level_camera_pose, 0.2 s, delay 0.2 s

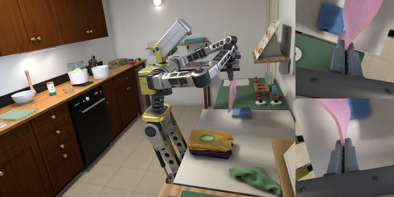R 476 388 1373, 18 91 37, 91 -1 -42, 3. L 557 378 1566, -9 94 -32, -96 1 28, 3. Base. Camera 1501, -4 31 95, 99 14 0
R619597593518591537591499458003 L639595642491594468404501528003 B500500500

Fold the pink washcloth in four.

R619596594514593533592499462000 L639596643488594469407500537000
